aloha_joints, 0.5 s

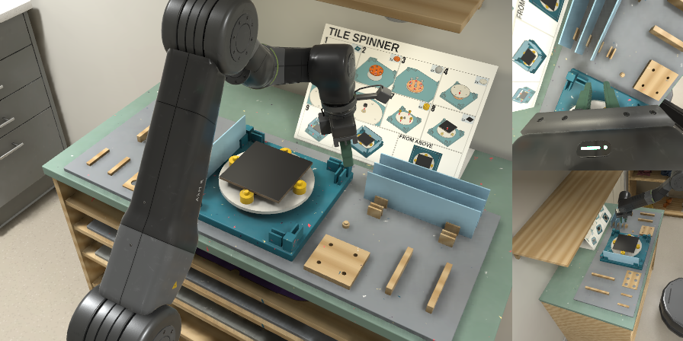R joints -3 45 71 -12 59 68, 662 -67 145, 10 -17 -98, -85 -52 0, 22. Torso joints 494. Base. Camera -214 -396 888, 64 41 -65, 53 -85 -1
[-0.061, 0.779, 1.247, -0.211, 1.029, 1.183, 0.20, 0.494, 0.000, 0.000, 0.000]

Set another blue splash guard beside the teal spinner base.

[0.098, 0.883, 1.053, -0.223, 1.155, 1.367, 0.20, 0.494, 0.000, 0.000, 0.000]
